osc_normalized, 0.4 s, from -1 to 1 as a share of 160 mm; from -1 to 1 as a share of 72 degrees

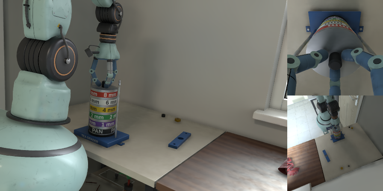R 246 10 961, 0 0 -100, 60 80 1, 24, tips 0 -21 146, 18 10 146, -16 9 146. Base. Camera -576 -576 1168, 87 44 -23, 47 -88 10

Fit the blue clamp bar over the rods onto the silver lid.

[0.042, -0.075, 0.302, -0.001, -0.002, -0.141, 0.07, 0.000, -0.078, -0.001, 0.072, 0.045, 0.000, -0.076, 0.043, 0.000, 0.000, 0.000, 0.000]
